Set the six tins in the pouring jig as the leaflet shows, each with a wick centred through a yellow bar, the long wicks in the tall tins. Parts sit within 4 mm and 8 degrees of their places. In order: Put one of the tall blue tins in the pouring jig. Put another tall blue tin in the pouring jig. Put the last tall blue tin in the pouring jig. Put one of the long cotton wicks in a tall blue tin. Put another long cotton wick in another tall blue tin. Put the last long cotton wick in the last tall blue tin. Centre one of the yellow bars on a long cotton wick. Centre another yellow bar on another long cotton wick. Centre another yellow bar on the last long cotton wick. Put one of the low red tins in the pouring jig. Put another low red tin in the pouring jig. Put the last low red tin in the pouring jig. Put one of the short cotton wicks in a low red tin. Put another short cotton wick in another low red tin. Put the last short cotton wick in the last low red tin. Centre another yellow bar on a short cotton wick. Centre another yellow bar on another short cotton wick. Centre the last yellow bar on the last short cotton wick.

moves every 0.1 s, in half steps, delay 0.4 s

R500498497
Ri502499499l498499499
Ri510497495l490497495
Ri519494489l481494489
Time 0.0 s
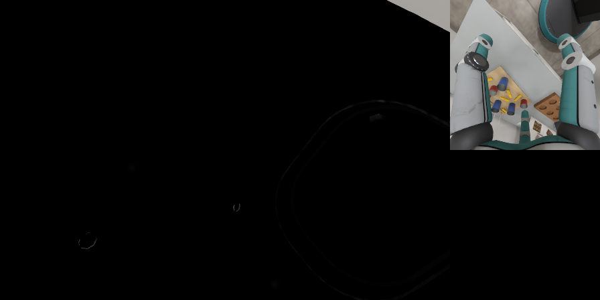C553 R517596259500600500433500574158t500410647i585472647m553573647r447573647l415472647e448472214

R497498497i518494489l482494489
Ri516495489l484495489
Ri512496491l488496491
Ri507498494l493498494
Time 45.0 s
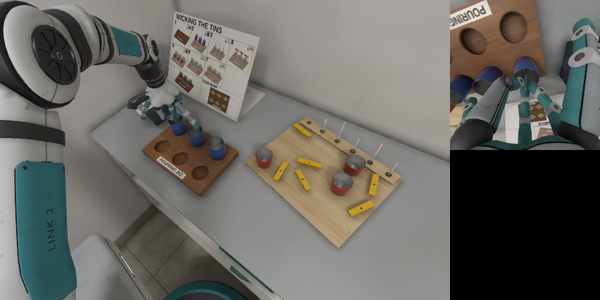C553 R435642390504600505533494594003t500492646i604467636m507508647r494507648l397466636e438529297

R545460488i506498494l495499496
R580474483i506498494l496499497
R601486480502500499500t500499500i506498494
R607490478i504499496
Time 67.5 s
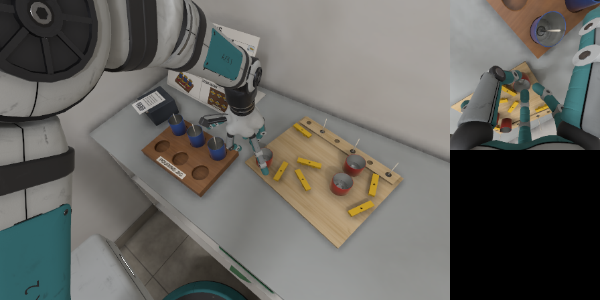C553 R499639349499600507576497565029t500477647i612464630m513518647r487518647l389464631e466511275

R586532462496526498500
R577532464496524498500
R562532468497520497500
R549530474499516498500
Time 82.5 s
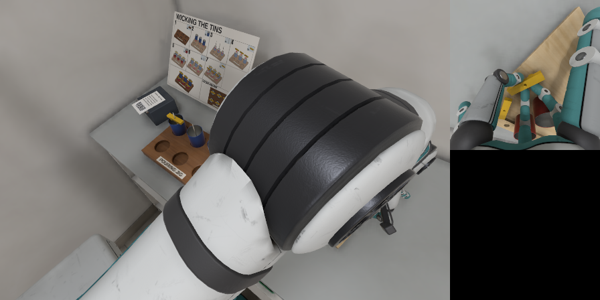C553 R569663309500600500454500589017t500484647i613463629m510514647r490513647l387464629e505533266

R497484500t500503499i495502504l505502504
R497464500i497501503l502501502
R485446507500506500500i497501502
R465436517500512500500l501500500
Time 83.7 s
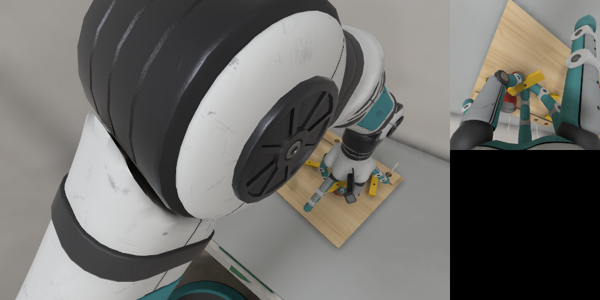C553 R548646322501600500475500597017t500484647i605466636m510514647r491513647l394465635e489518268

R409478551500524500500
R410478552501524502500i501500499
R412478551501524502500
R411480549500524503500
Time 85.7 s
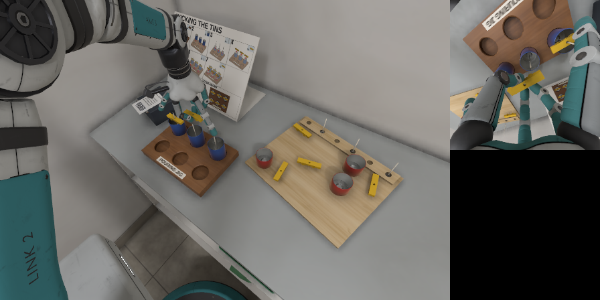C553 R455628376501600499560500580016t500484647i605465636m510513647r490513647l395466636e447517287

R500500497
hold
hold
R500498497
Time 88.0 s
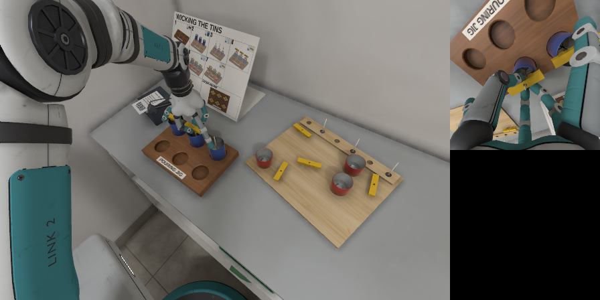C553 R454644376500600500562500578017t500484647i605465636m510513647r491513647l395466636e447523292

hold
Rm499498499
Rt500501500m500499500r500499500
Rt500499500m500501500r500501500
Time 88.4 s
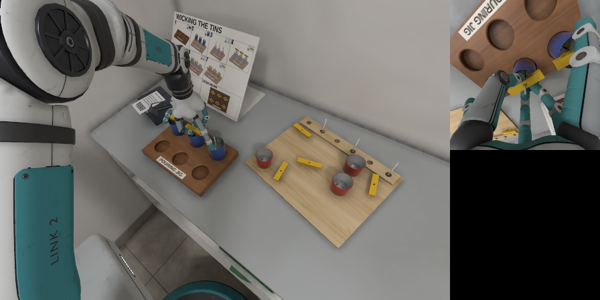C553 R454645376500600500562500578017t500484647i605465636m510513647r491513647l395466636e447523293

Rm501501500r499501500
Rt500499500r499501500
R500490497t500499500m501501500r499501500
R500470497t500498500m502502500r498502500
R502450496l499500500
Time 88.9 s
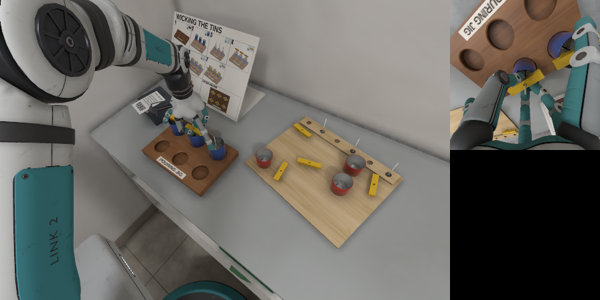C553 R454645376500600500562500578018t500483647i605465636m511514647r491514647l395466636e447523293

R512434490500502500500t500499499i504499497m500501500r499501500l496499497
R530428485500508500500i506498495l495498495
R559452474500516500500i506498495l495498495
R586484462500524500500i505499496l496498496
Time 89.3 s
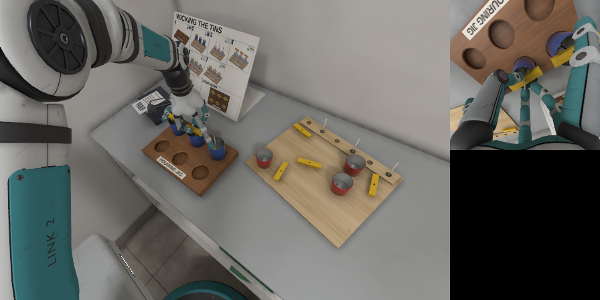C553 R454639376500600500562500578022t500481647i605465636m512515647r489515646l394466635e447521291

R599502459500526500500l497499497
R599506459500526500500
R597510457499526498500
R599510456499526498500
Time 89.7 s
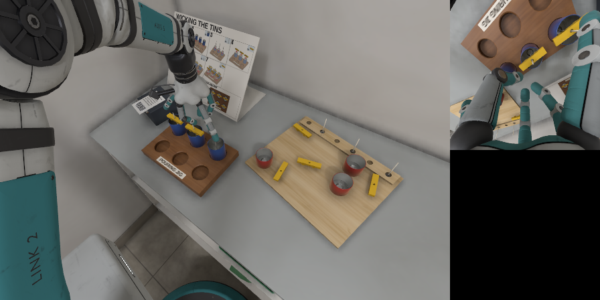C553 R466630371500600500570500571023t500481647i611464631m512515647r489516646l389464631e452515284

R599508459502528499500l499500500
R599508459502528499500
R597508457499526498500
R597508457499526498500
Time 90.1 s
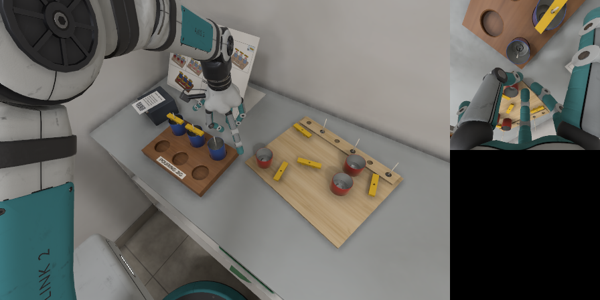C553 R487632363500600500583500556023t500481646i613464629m512515647r489516646l388464629e461514281

R599508459500526500500
R599508459500526500500
R599508459500528497500
R597510457500528497500
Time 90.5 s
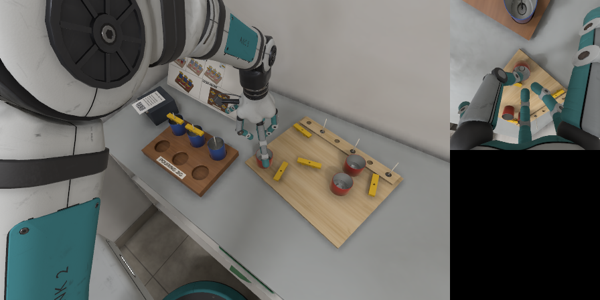C553 R509634354500600500593500538023t500481646i613464629m512515647r489516646l387464629e470515278

R597508457500526500500
R597510457500526500500
R599508459502526499500
R599508459500526497500
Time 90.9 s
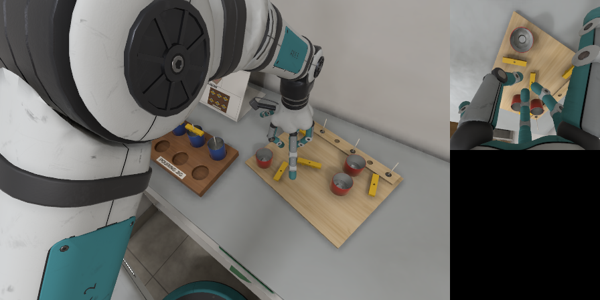C553 R530636346500600500598500518023t500481646i613464629m512515647r489516646l387464629e480518276

R597508457499526498500
R597510457500528500500
R599510459502528499500
R597512460502526499500
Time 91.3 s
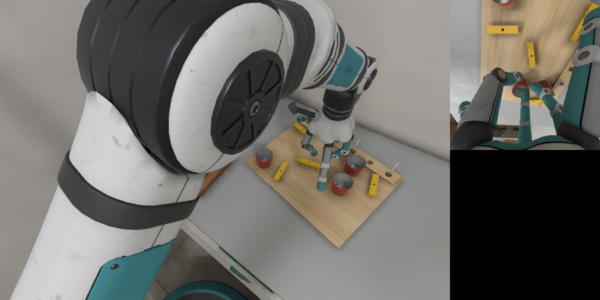C553 R552639338500600500600500498023t500481646i613464629m512515647r489516646l387464629e490524274

R584524463499524498500
R568540469499522498500
R544552481502520499500
R522552489502516499500
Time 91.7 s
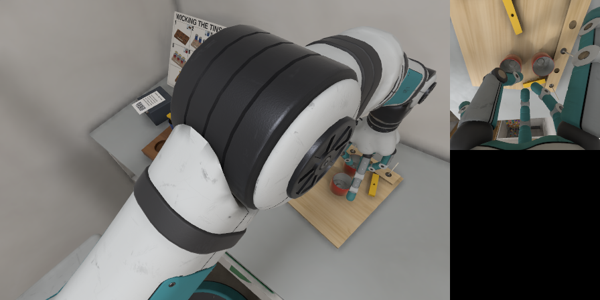C553 R573641329500600500598500478023t500481646i613464629m512515647r489516646l387464629e502534271

R508540494500512497500
R502528496499508498500
R499514498
hold
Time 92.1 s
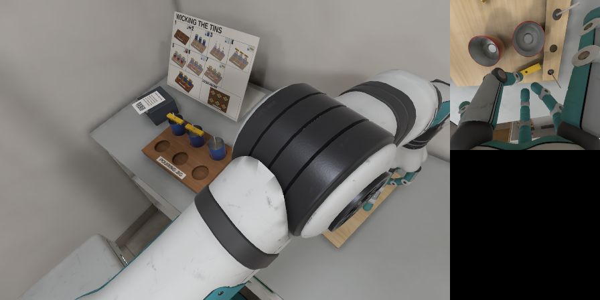C553 R584652325500600500593501464023t500481646i613464629m512515647r489516646l387464629e509545271

R500498500502500499500
hold
hold
hold
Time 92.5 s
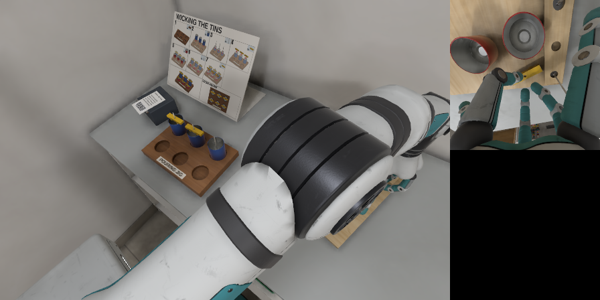C553 R584656324500600500592500460023t500481646i613464629m512515647r489516646l387464629e510548272

hold
hold
R497498500
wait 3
R497508497t500496500m502503499r498503500
R496516495
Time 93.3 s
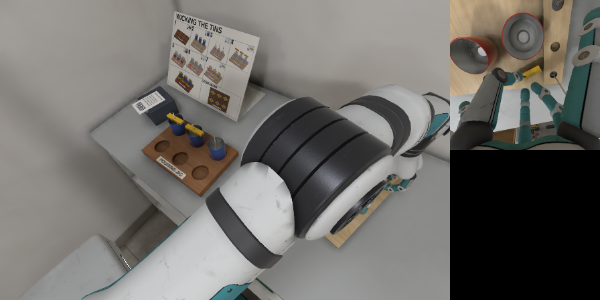C553 R584656325500600500592500460023t500481646i613464629m512515647r489516646l387464629e509548272

R496522495m502503500
R497520497
R499518498
R499514498
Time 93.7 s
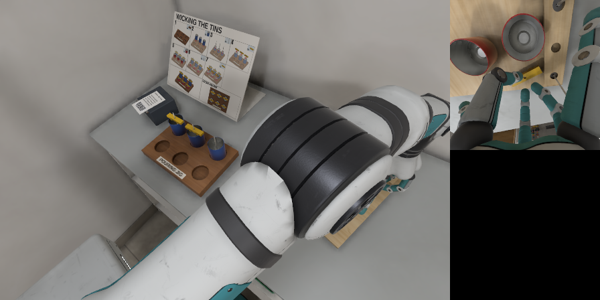C553 R584658325500600500592500460027t500478646i613464629m513517646r488517646l387464629e510548272

hold
R499502498
hold
hold
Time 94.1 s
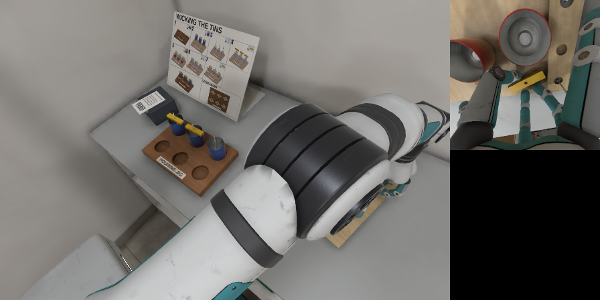C553 R584662324500600500592500460030t500477646i613464629m514518647r487518647l387464629e510551272

hold
Rt500503500m498497500r502497500
Rt500507500m496494500r504494500
Rt500510500m494492500r506492500
Rt500503499m499499499r501499499
Rt500503499i497501502m498497499r502497499l502500502
Rt500503498i496501504m497497498r502497498l503501503
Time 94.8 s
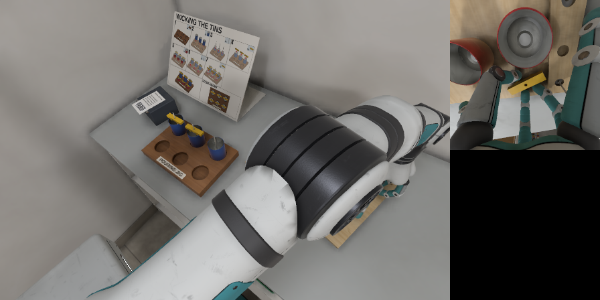C553 R584663325500600500592500460027t500478647i613464629m513518647r488518647l387464629e510551273

Ri495502504l504501503
R499496498i495501504m498497499
R499484498i498500501l502500501
R497462497i502499498l504501503
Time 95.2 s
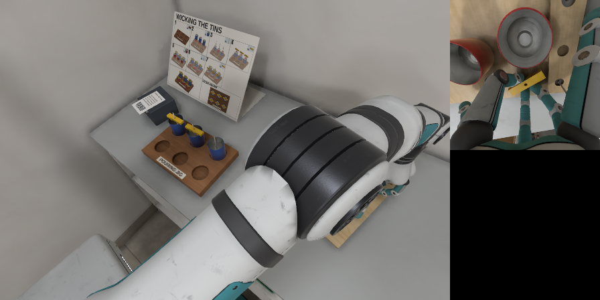C553 R584663325500600500592500460017t500484646i611464631m510514646r491514646l388464630e510551273

R490438501500494500500
R475420505500486500500
R452422514500478500500
R423442523498472501500
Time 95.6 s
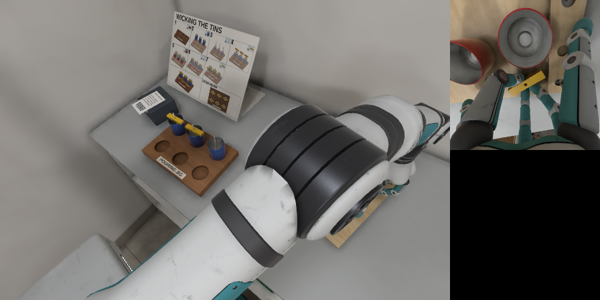C553 R584661325500600500592500460016t500484646i603466637m509513647r491513646l392465633e510548272

R404464532498468501500
R398476534501468502500
R397480532501468502500
R395480531498468501500m500497499r501497499
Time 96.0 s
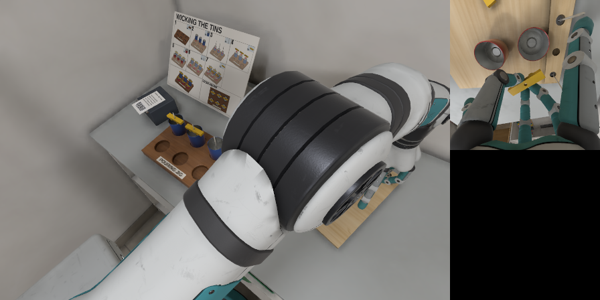C553 R576646327501600500596499472016t500484646i605466636m509513647r491513646l395466635e502535271

R394482532498468501500
R395482534501466502500
R397482532501466502500
R398482531500468500500
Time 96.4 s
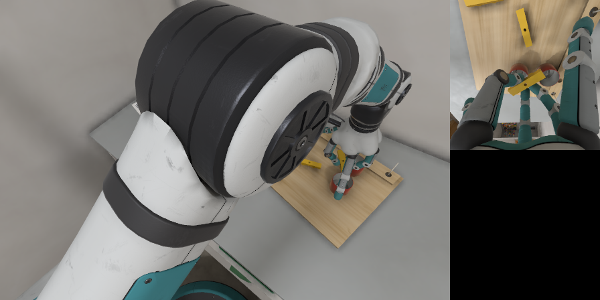C553 R554641334500600500600500496016t500484646i605466636m509513647r491513646l395466636e490523273

R395482531498468501500
R395482531500468503500
R398482531501468502500
R398482531501466502500
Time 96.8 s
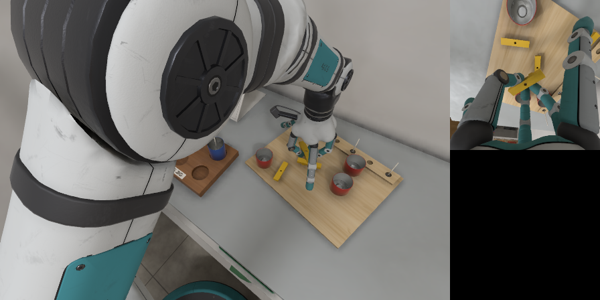C553 R531637342501600500598499521016t500484647i605466636m510512647r491513646l395466636e478516274

R397480532501466502500
R397482532500468500500
R400482530500468500500
R405484528500470503500
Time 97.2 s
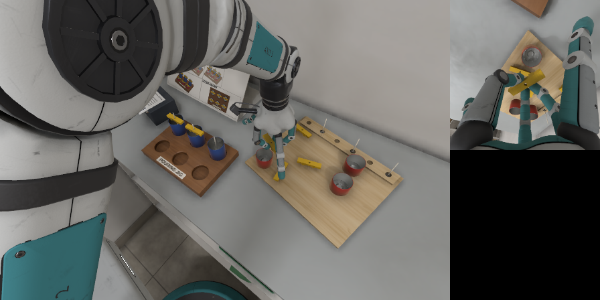C553 R509634349501600500590499544016t500484647i605466636m510512647r491513646l395466636e468512275

R417488526500474503500
R432498521501478502500
R451510513500482500500
R473516505500488500500
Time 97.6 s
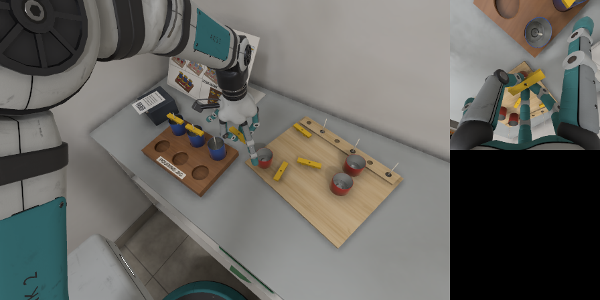C553 R486630356501600500576499565016t500484647i605466636m510512647r491513646l395466636e458509276

R488514502501494502500
R496508498
hold
hold
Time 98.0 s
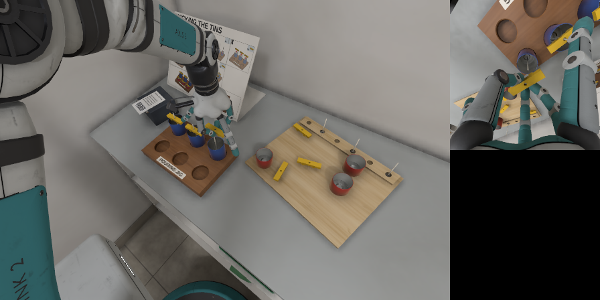C553 R473631361501600500565500576016t500484647i605466636m510512647r491513646l395466636e454511279

hold
hold
hold
hold
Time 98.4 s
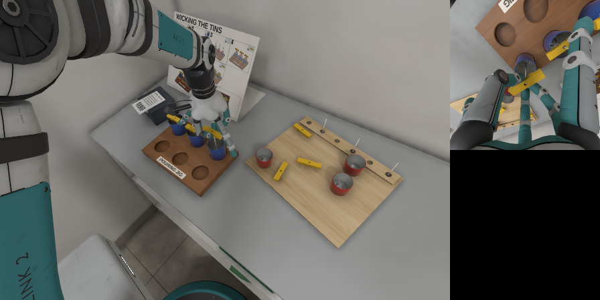C553 R472633361500600500564500577016t500484647i605466636m510512647r491513646l395466636e454511279

hold
R502498496
hold
R500498497
hold
R500500497
R500514497
R500528497500502500500
R500536497
R502538499500502500500
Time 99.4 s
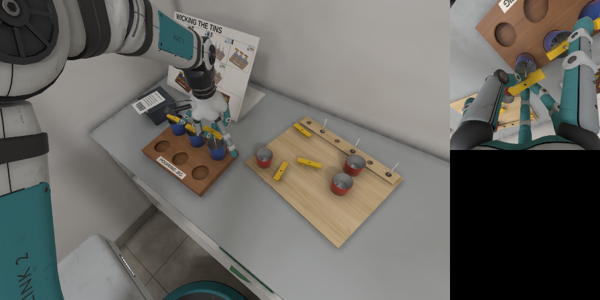C553 R472633361500600500564500577016t500484647i605466636m510512647r491513646l395466636e454511279

R500532497
R500524497
R500514497
R500506497
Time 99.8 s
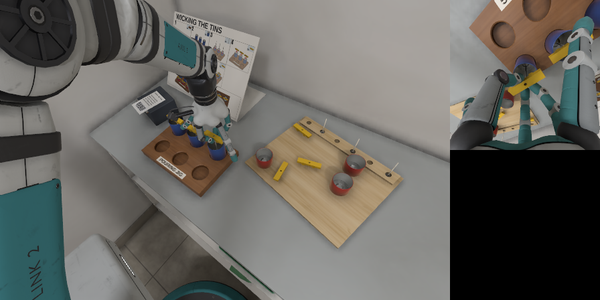C553 R472641361500600500565500576016t500484647i605466636m510512647r491513646l395466636e455514283

hold
hold
hold
Rt500502500i502500499m500499500r500498500
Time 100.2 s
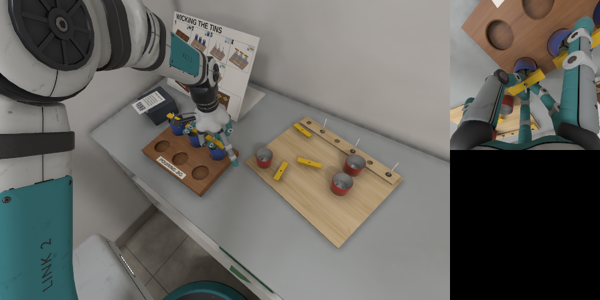C553 R472645361500600500565500576016t500484647i605466636m510512647r491513646l395466636e455516285

R500496497t500501500i501500500m500499500r500499500
Rt500499500m500501500r500501500
R500498497m501501499r499501499
R500498497t500499499
R499492498t500499499m501502500r499502500
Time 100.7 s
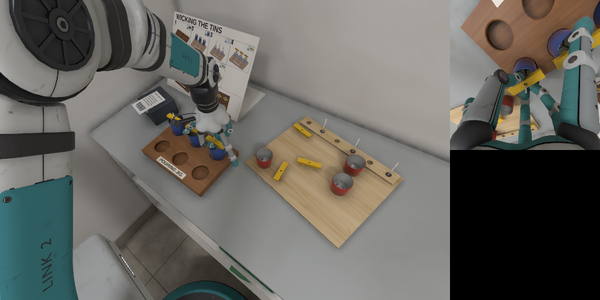C553 R472645361500600500565500576016t500483647i606466636m510513647r491513647l395466636e455516285

R500474497r499502500
R502456496t500499500i502499498m501501500r499502500l499500499
R516450491500502500500i505498495m501501500r499501500l496499497
R531456490500504500500i505498496l494498495
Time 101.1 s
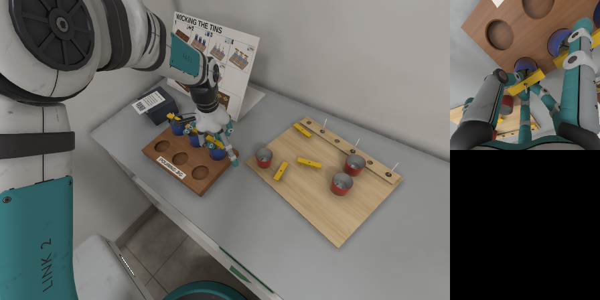C553 R472644361500600500565500576019t500482647i604466637m511514646r491514646l395466636e455516285

R525474492m500501500l494498495
Rl496499496
R499498498i504499497l497499498
Ri504499496
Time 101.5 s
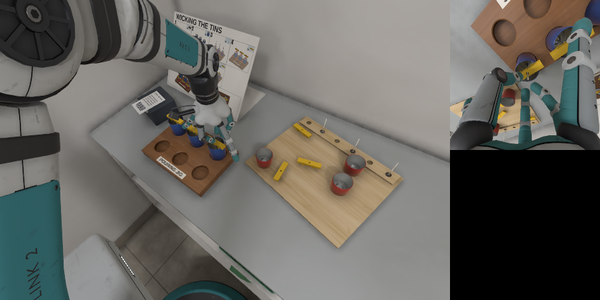C553 R476635360500600500566500575022t500481646i605466636m512515646r490515646l392465633e456512280

R507500496t500498500i504499496m501502500r498502500
R539510488500504500500t500494500m503505500r496505500
R573522481500508500500t500491500m505507500r494507500
R588530478500510500500t500489500m507509500r493509500
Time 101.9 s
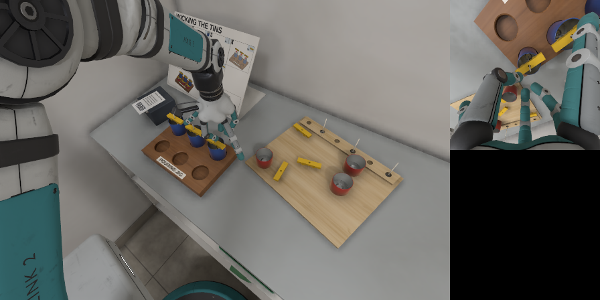C553 R477634360500600500566500575022t500481646i609464633m511515646r490515646l387463629e456512280

R588534478502510499500t500489500i501500499m507509500r493510500
R578532478502510499500t500489500m507510500r493510500
R567530480500510500500t500491500m506509500r494509500
R555528485500508500500t500494500
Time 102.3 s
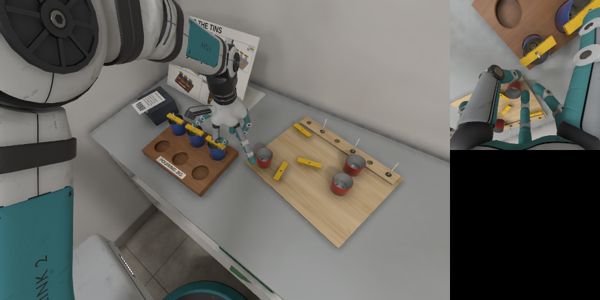C553 R490639357500600499570501571038t500472646i612464630m515521646r485521646l387463629e462514281

R542526488502506499500
R526522491
R513516494
R506510495499502498500
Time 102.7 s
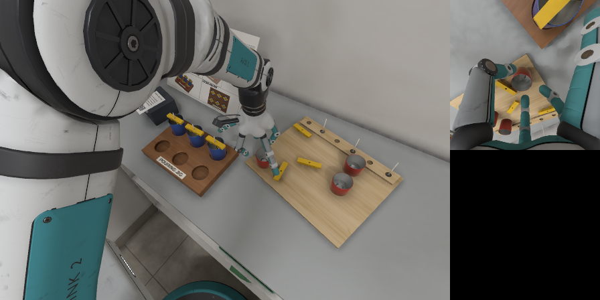C553 R505646354499600500575501566062t500461646i613464629m523532646r477532646l387463629e470519282

hold
R502498499
hold
hold
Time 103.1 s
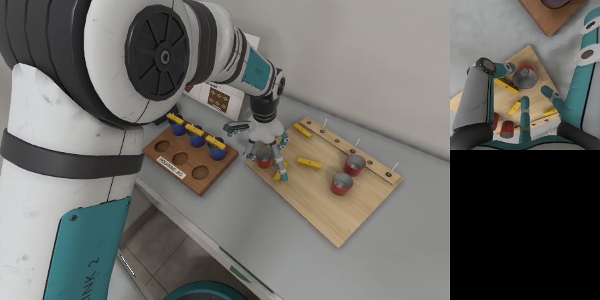C553 R509650353500600500576500565065t500460646i613464629m524533646r477533646l387463629e473521284

hold
R500512497t500502500m499498500r501498500
R500526500i498500502r500499500l501501501
R500530500t500501500i500499500m500499500l500500499
R500524497t500501500i500500501l500500499
R499514496t500502499i498501502m499499500r501499500l502500502
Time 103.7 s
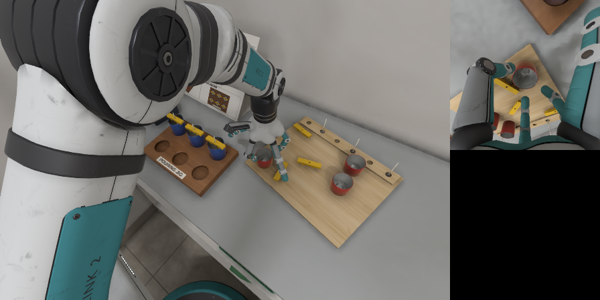C553 R509651353500600500576500565065t500460646i613464629m524533646r477533646l387463629e473522284

R500506497t500499500i500501500m500501500r499501500l499500499
Rt500502500i499500501m499499500r501499500l501500501
R500498497i500500499l502501502
Ri500499500l502500501
